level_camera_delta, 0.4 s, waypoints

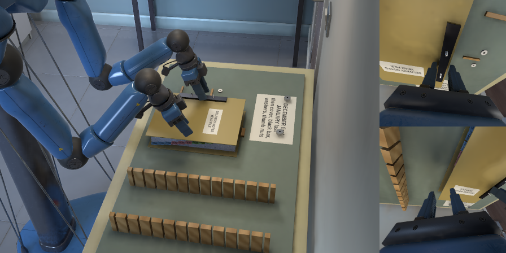R -74 1056 1140, 41 91 12, -28 0 96, 36. L -16 1121 1381, 33 94 -7, 21 0 98, 30. Base. Camera 1214, -4 68 73, 100 6 0

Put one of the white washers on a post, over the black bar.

R500500500 L535493561500481500503 B500500500
